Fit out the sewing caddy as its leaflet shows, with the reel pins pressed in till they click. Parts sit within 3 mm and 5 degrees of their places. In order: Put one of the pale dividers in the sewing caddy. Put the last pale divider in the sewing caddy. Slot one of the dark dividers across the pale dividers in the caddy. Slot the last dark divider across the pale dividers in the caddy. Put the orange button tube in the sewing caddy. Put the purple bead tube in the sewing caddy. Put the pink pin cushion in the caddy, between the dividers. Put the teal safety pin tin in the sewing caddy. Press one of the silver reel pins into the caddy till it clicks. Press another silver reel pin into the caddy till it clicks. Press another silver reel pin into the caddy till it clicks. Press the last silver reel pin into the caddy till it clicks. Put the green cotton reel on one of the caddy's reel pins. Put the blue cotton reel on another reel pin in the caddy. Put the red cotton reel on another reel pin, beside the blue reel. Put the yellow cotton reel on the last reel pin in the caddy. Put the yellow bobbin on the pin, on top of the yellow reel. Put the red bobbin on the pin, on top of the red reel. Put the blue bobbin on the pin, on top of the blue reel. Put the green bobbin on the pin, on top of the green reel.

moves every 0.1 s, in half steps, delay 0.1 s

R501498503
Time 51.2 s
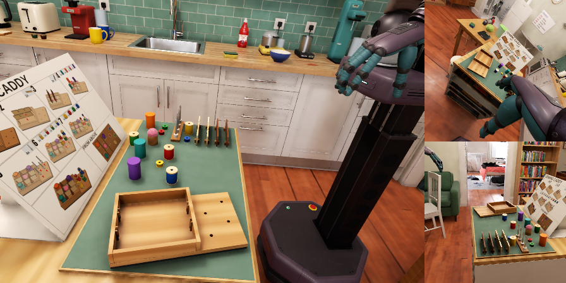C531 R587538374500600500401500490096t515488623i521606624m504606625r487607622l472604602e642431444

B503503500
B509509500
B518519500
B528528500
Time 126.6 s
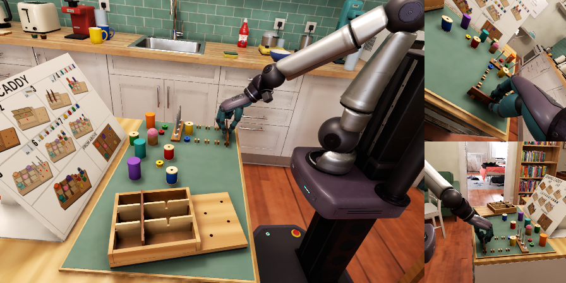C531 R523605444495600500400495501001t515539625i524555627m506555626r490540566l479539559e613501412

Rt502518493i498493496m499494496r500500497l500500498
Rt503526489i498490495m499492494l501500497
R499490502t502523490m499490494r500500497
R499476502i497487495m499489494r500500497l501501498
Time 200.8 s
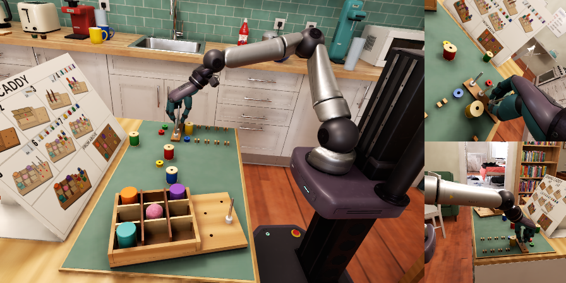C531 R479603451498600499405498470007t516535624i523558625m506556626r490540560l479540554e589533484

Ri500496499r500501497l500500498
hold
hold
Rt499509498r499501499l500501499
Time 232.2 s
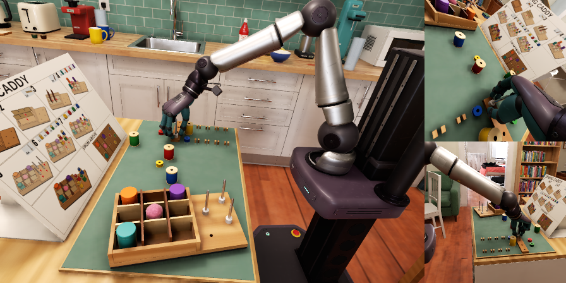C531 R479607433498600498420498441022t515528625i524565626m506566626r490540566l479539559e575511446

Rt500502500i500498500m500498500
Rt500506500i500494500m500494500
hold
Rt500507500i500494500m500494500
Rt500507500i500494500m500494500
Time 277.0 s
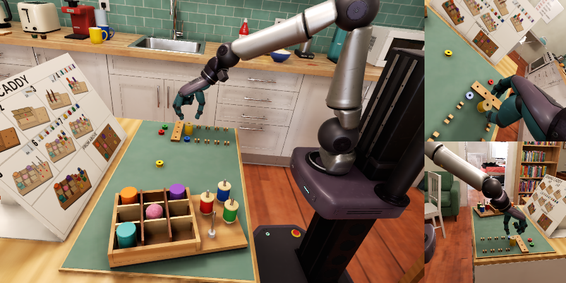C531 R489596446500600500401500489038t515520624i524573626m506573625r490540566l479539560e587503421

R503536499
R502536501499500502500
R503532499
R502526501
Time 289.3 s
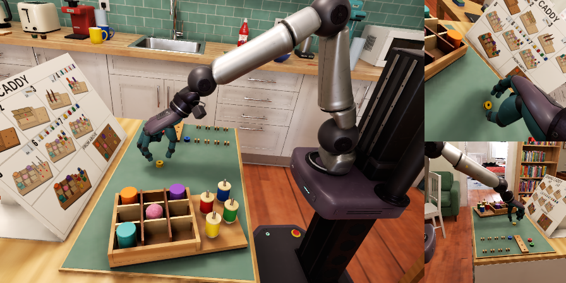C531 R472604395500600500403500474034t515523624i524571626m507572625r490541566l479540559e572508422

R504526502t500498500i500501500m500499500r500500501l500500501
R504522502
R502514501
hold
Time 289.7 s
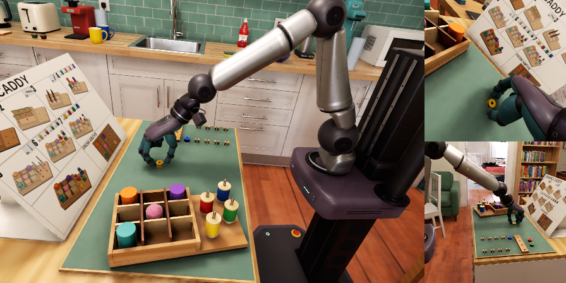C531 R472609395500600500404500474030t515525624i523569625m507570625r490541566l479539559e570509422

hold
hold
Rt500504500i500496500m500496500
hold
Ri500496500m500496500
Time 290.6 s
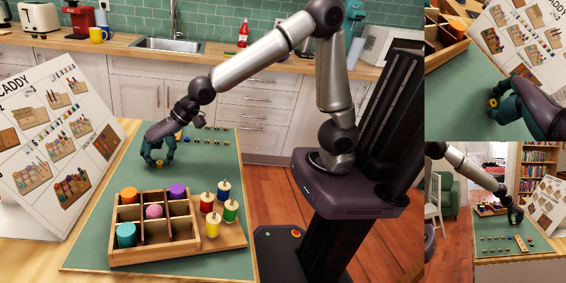C531 R472610395500600500404500474021t516528624i523564625m507564625r490541566l479539560e569509422

Rt499503500i500496500m500496500
Rt500503500i500495500m500495500
Rt500499500i500497500m500501500
Rt501505499m499498499r500500499l500500499
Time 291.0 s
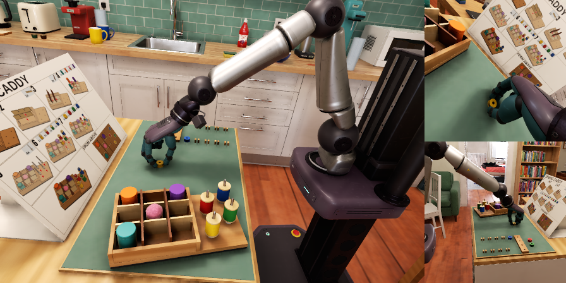C531 R472610395500600500404500474015t515530624i524560626m507561626r490541566l479539560e570509422

Rt501511497i499497498m499496498r500500497l500500497
R502496501t501514496i499496498m499494498l501500497
R502484501t501509497i499497498m500496498r500500497
R504470497500498500500t500509498i499495499m500495498r500500497l501501498
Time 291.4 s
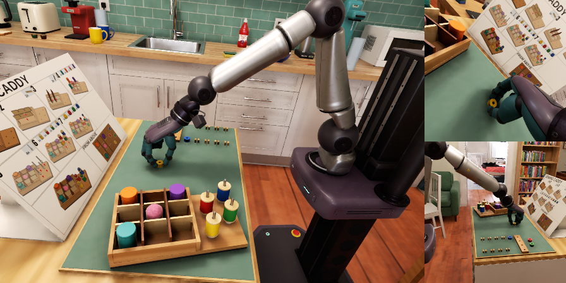C531 R472610395500600500404500474013t515531624i523560625m506560625r490541564l479539557e570509422

R513456484500496500500l501500498
R522448467500494500500r500500497l500500498
R535446446500492500500r500500497l500500498
R548450428500490500500
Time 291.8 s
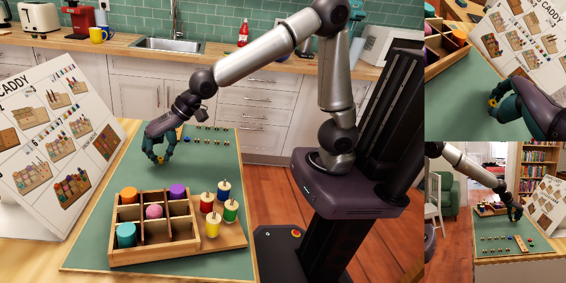C531 R473604393500600500404500472013t515531624i523560626m506560625r490541561l479540555e573507422

R560454409500488500500t500511497i499494498r500501497l500501498
R566456397500486500500l500501498
R573458389500486500500m500495498
R575458386500486500500r499501498l500501499
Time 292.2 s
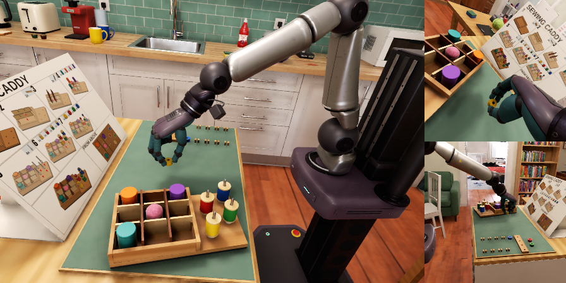C531 R482596379500600500406500466013t515531624i523559625m506560625r490541558l479541553e581505418

R576458384500486500500t501512497m500494498l500501499
R576456382500484500500i499494498r499501499
R576458384500484500500r500501499
R576458384500486500500t501513496
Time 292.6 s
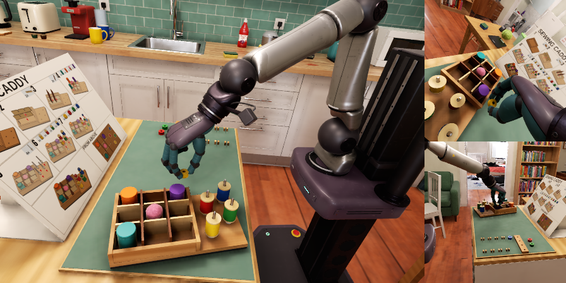C531 R494590360500600500409500458013t515531624i523559625m506560625r490542556l478542551e588503415

R572464391500486500500i499493497
R565472399498488499500m500493497
R551494421498490499500
R536514445498492499500
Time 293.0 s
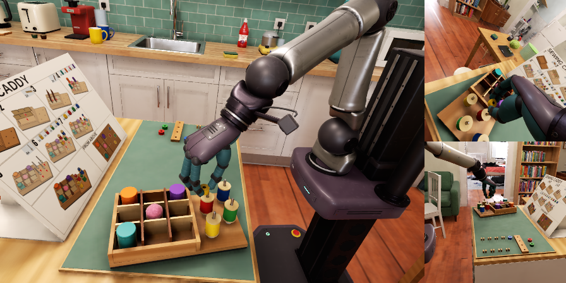C531 R505584342499600500413500451013t515532624i523559625m506560625r490543556l478542551e591502412

R522520471
R511512488
hold
hold
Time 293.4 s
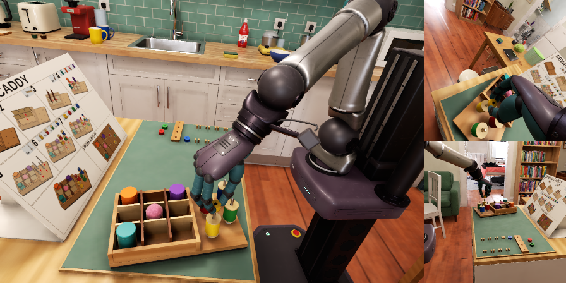C531 R510586334500600500414500448013t515531624i524559625m507560625r490543556l478542551e590503411

hold
R501504503
R501508503
R501512503
R502512501
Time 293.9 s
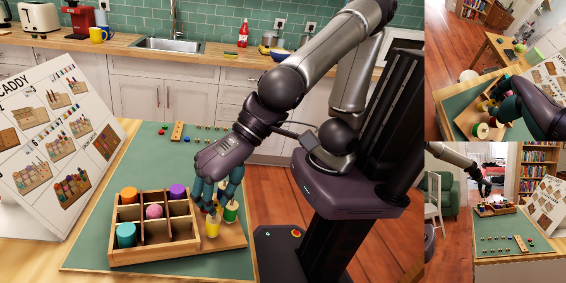C531 R510587334500600500414500448013t515531624i524559625m507560625r490543556l478542551e590503410

R502512501
R501512503
R501508503
hold
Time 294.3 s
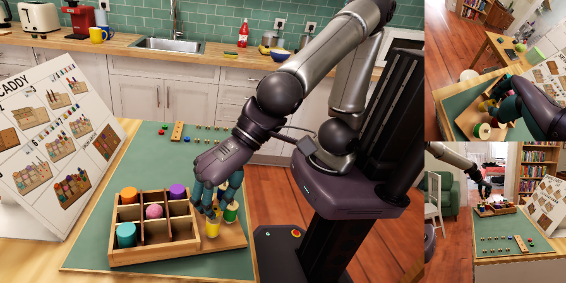C531 R510589334500600500414500448013t515531624i524559625m507560625r490543556l478542551e589503410

hold
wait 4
R503498504
hold
hold
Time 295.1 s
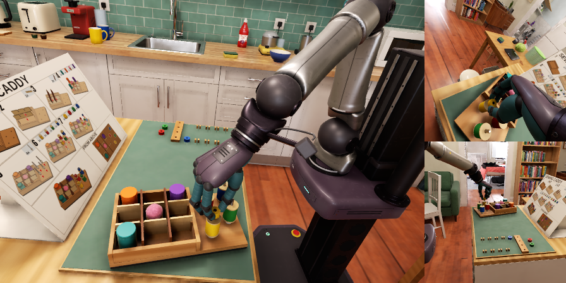C531 R510590334500600500414500448013t515531624i524559625m507560625r490543556l478542551e589503410

hold
R501504503
R501512503
R501516503t502514496i499494499
R502514501
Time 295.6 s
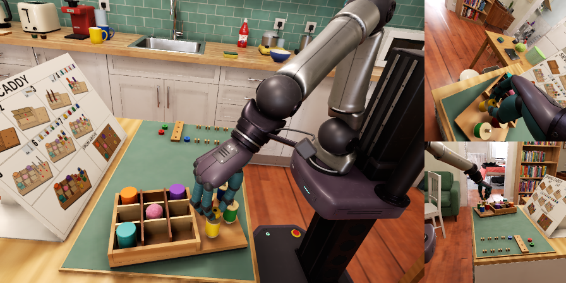C531 R510590334500600500414500448013t515531624i524559625m507560625r490543556l478542551e588503410

R502510501
hold
hold
hold
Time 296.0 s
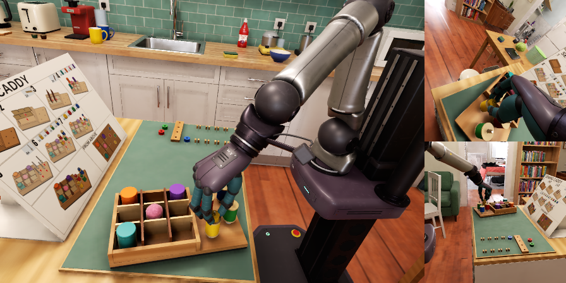C531 R509592334500600500414500448013t516532624i524559626m507560625r490543556l478542551e588503409

Rt500507498i499497499m500496499
Rt500501500i500500501m500499500
Rt500498500i500502500m500502500
Rt500496500i500504500m500504500
Rt500493500i500510499m500508500r500499502l500499501
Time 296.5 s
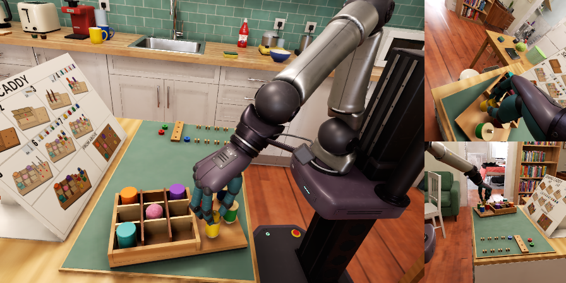C531 R510592334500600500414500448016t515530624i524561626m507561625r490543556l478542551e588503409

Rm500508500r500498506l500500503
Rt500498500i500505500r500499504l500499503
Rm500502500r500499503l501498506
R501488503i500499500r500499505
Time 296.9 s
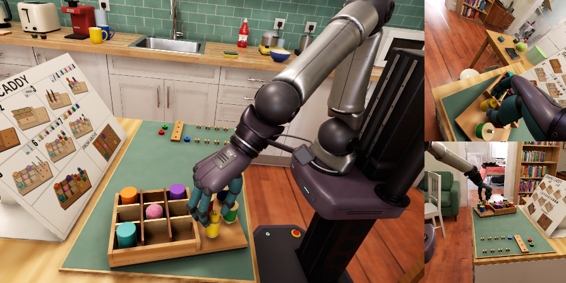C531 R510593334500600500414500448030t515524624i524570626m507569625r490541560l478541554e587503409

R501470503m500499500l500500503
R497452514r500500504l500500502
R489440533
R476448562500498500500
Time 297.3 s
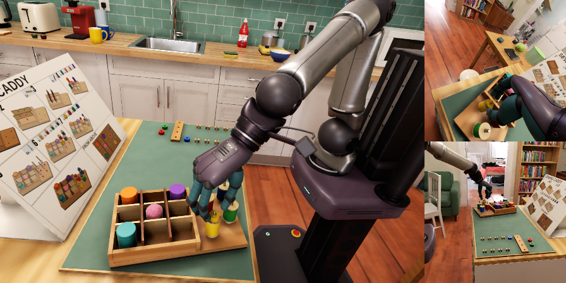C531 R509588335500600500415500448028t516525624i524569626m507569625r490540565l478540558e589503410

R464468592r500500501
R455490614l501500501
R449508629
R447518633500498500500
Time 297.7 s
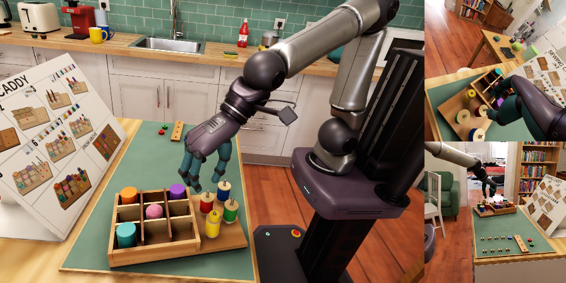C531 R503583349500600500415500447028t516525624i524569626m507568625r490540566l479539559e593502414

R446524635
R446528635
R445528636
R445528636502498501500
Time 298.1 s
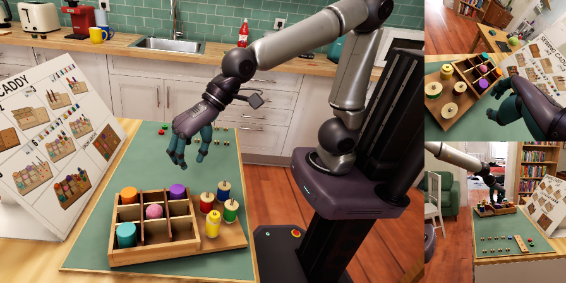C531 R494587371500600500415500447028t515525624i524569626m507568625r490540566l479539560e593502418

R445528636
R448528636500498500500
R448528636500498500500
R446528635
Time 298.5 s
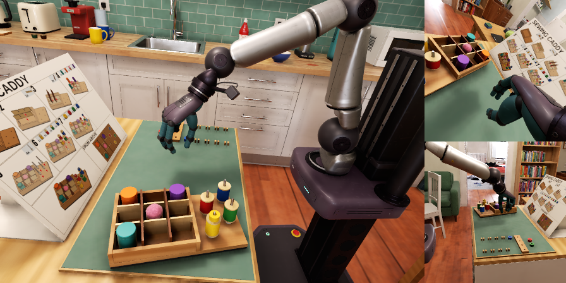C531 R485592393500600500416500446028t515525624i524569626m507568625r490540566l479539560e587503422

R446528635
R446528635500498500500
R449528634
R448526631
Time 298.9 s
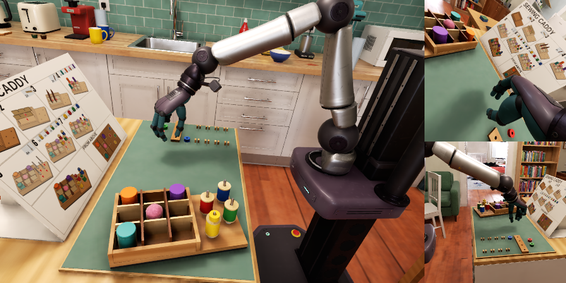C531 R476597414501600500416500445028t515525624i524569626m507568625r490540566l479539560e578506429

R450526628501498503500
R455524614
R464520594
R476514566
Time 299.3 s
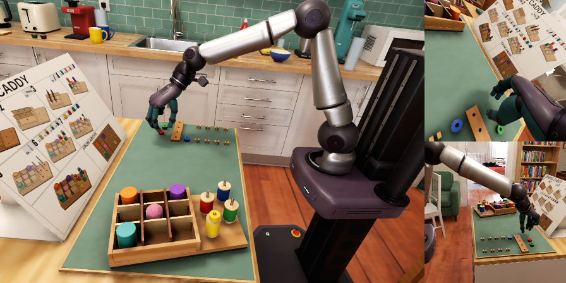C531 R468601435500600500417500444028t515525624i524569626m507568625r490540566l479539560e569512439

R487506536500500500500
R496502516
hold
hold
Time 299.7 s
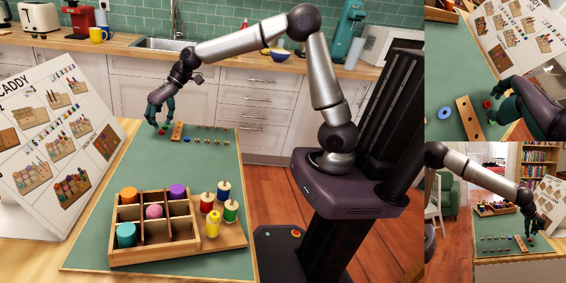C531 R465603441500600500417500444028t515525624i524569626m507568625r490540566l479539560e565515443

hold
hold
hold
R502498496
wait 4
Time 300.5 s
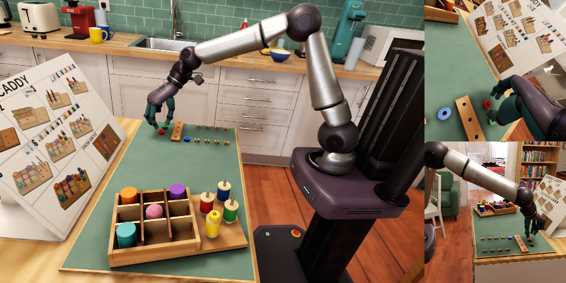C531 R465603441500600500417500444028t515525624i524569626m507568625r490540566l479539560e565515443

R501510498t500498500i500502500m500502500
R501522498
R501530498
R503530499
R502526501
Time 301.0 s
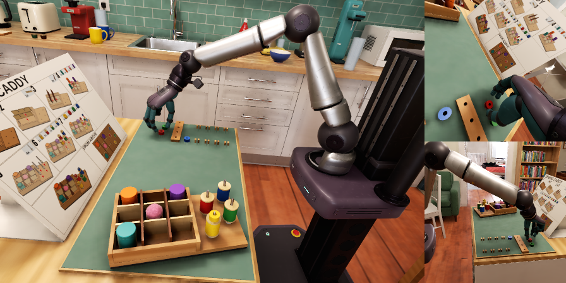C531 R465606440500600500417500444032t515523624i524571626m507570625r490540566l479539560e564516444

R503522499
R502514501
hold
hold
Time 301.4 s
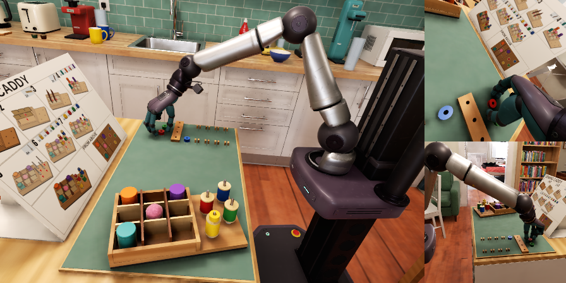C531 R465610440500600500417500444032t515523624i524571626m507570625r490540566l479539560e563517445

hold
Rt500506500i500494500m500495500
hold
Ri500494500m500495500
Rt500505500i500493500m500495500
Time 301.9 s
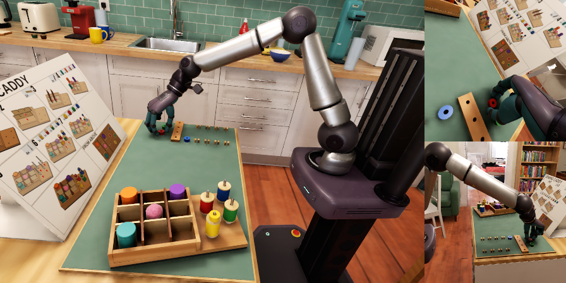C531 R465610441500600500417500444023t515528624i524566626m507566625r490540566l479539560e563517445

Ri500494500m500495500
Rt500504500i500493500m500495500
Rt500499500i500498499m500494500
Rt500504499i499496499m499498499
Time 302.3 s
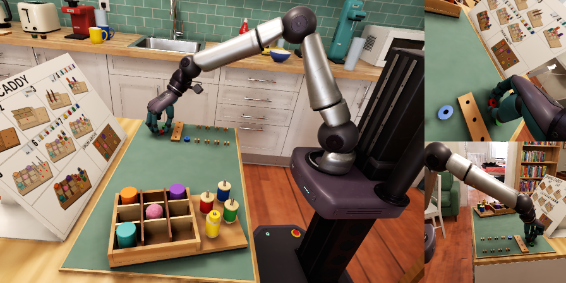C531 R465610441500600500417500444016t515530625i524560626m507561626r490540566l479539560e563517445

Rt501511497i499495498m499497498r500500498l500500498
Rt501516495i499494498m499497497r500500497
R503496499t501512496i499495498m500497498l500500497
R504484497t501511497i499494498m500496498r500500497
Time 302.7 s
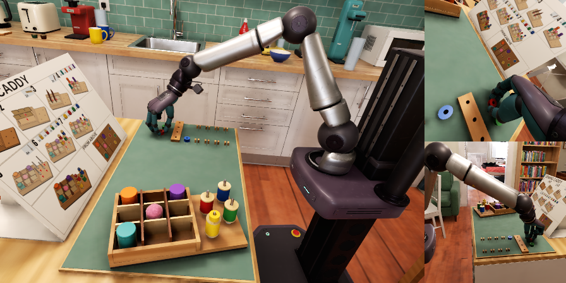C531 R465610441500600500417500444013t515532624i524560626m506561625r490540564l479539558e563517445

R504470493i498493498r500500497l501500498
R512458477t501510498m500495498r500500497l501501498
R521452457500498500500
R532454431i499493498r500500497l500500498
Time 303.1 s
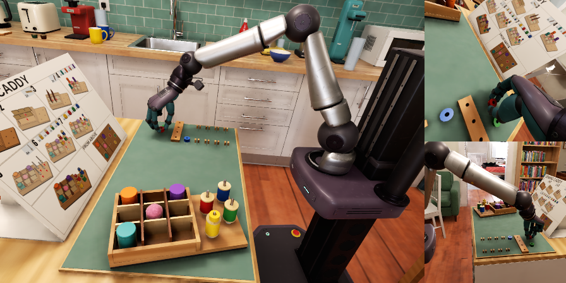C531 R466605439500600500417500444014t515532624i524560626m506561625r490540561l479540555e565516444

R541460411
R550466393500498500500r500501497l500500498
R555468380
R560468371500498500500
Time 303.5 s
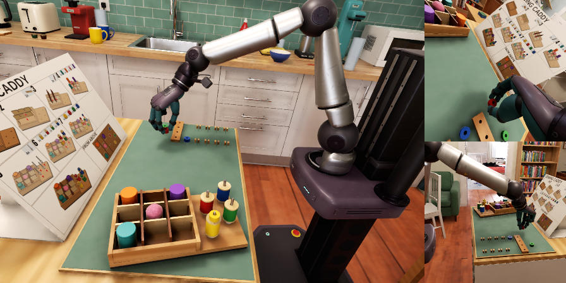C531 R472599424500600500418500443013t515532625i524560626m506561625r490540558l479540553e571510437

R562468367500498500500t501512497r499501499l500501498
R562468367500496500500t501512496
R563468368t501513496i498492497m500495498
R562468370m500494498r500501499l500501499
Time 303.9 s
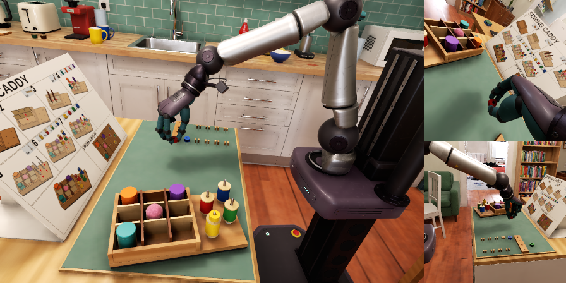C531 R482594402500600500419500442013t515532624i524560626m506561625r490541557l478541551e581505428

R562468367498498499500t501514496i498491497
R562468367r500501499
R562468367498496499500t501515495
R563468368r500501500
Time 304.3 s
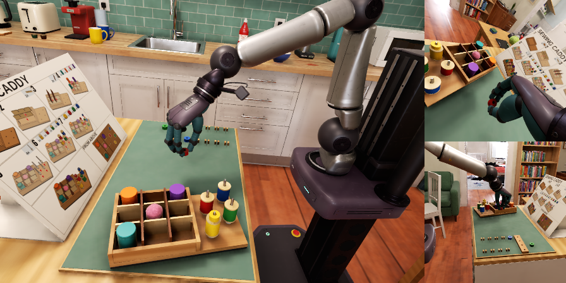C531 R492589381500600500419500441013t515532624i524560626m506561625r490542556l478542551e590503421

R562468370t501512496i499492497m500495498
R559470377500498500500t501510497i499493497
R553478388i499493498
R541496411500498500500
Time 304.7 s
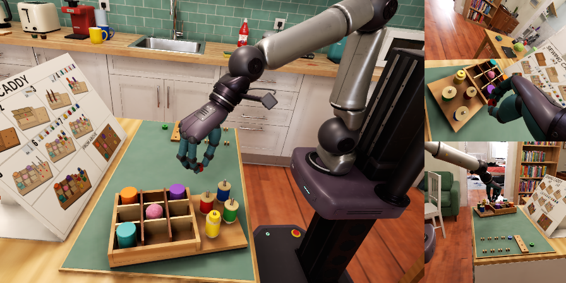C531 R501584359500600500420500440013t515532624i524559625m506561625r490543556l478542550e595502418

R530512435
R517518464
R510512485
hold
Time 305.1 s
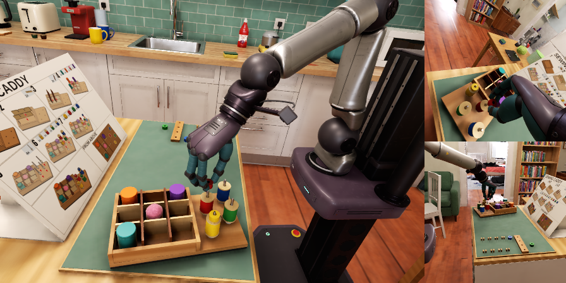C531 R506586349500600500421500439013t515532624i524559626m506561625r490543556l478542550e593502416

hold
R502498501
hold
R501500503
R500506504499500502500
R502510505
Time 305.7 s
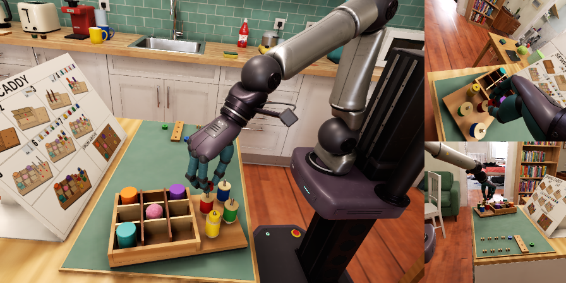C531 R506586348500600500421500439013t515532624i524559626m506561625r490543556l478542550e593502416

R503512504
R503512504
R501512503
R501510503
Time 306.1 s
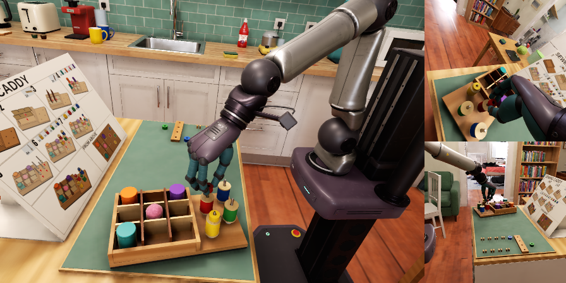C531 R506588349500600500421500439013t515532624i524559626m506561625r490543556l478542550e593502416

hold
hold
hold
hold
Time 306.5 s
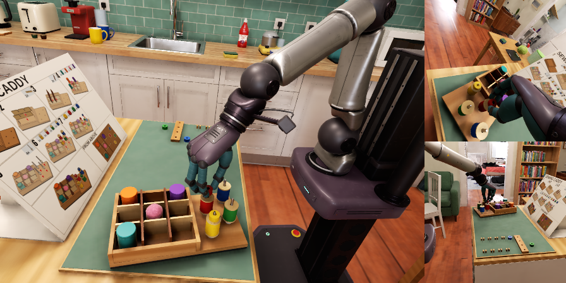C531 R506589349500600500421500439013t515532624i524559626m506561625r490543556l478542550e592502415

hold
hold
R503498504
R502498505t502511497m500496499
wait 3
R502506501
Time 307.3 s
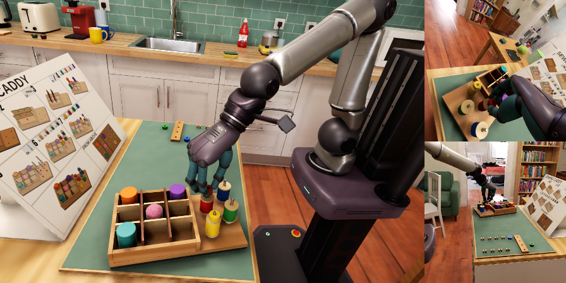C531 R506589349500600500421500439013t515532624i524560626m507561626r490543556l478542550e592502415

R502512501
R502516501
R501516503
hold
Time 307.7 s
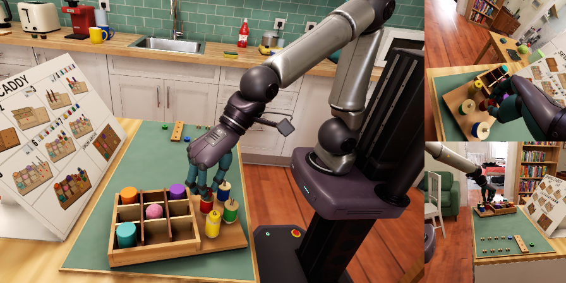C531 R506591349500600500421500439013t515532624i524559626m507561626r490543556l478542550e592502415

hold
hold
hold
Rt501506499i499496499m500498499
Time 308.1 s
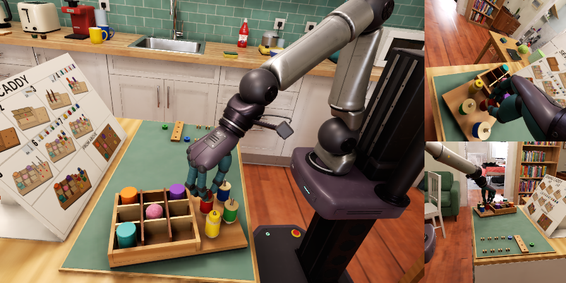C531 R506592349500600500421500439013t515532624i524559626m507561626r490543556l478542550e591502415

Rt499500500i500499500m500499500
Rt500498500i500502500m500502500
Rt500496500i500504500m500505500
Rt500493499i500510499m500508499r500499502l500499501
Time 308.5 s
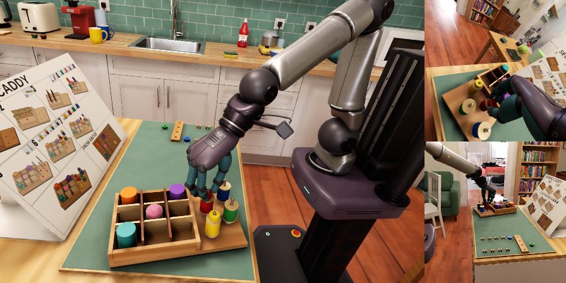C531 R506592349500600500421500439017t515529625i524561626m507562626r490543556l478542550e591502415

Rt500494500r500500504l501498505
Rt500498500i499505500m500503500r500499504l500498504
Rr500498506l501498506
R504490502i499499500r500498505
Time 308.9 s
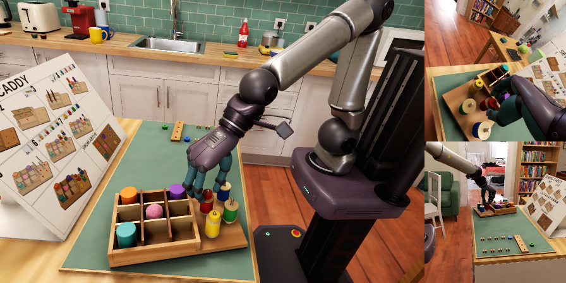C531 R506592349500600500421500439030t515524624i524570626m507569625r490542560l478540555e591502415

R504472502r500499504l501500504
R502454510500494500500l500500502
R496438525500486500500r500500502
R490442553500476500500l500500501
